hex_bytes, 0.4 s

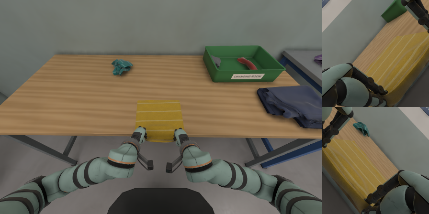R 70 502 219, -4 96 27, -13 -28 95, 0, tips 14 27 106, 21 39 104, 2 40 107. L -76 502 227, 4 96 27, -14 28 -95, 0, tips 13 -34 106, 23 -41 105, 2 -42 106. Base. Head 0 43. Camera 541, 0 78 62, 100 0 0

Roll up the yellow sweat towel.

7E68E17E7B4B8047FBFFF8008008008008008008008008007E874E7DE49E80B7EAFFF800800800800800800800800800800800800800800
